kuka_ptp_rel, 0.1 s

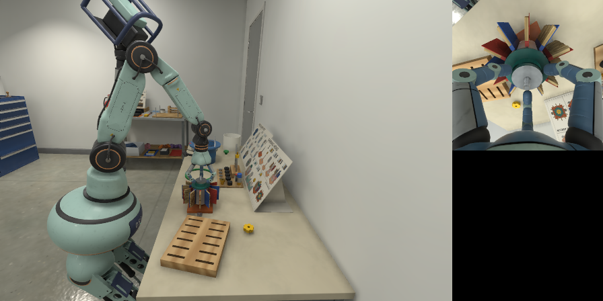R joints -20 7 130 -7 34 -6, 314 117 142, 1 -1 -100, 86 51 0, 58, tips 0 -37 138, 32 19 138, -32 18 138. Torso joints 247. Base. Camera 352 -807 612, 7 94 -33, 100 -6 5

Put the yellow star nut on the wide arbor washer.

PTP_REL {A1 0.43, A2 -1.51, A3 -1.07, A4 0.48, A5 2.53, A6 -1.72}
GRIP(56.1)
SET_middle({middle_x 0.8, middle_y 0.0, middle_z -0.9})
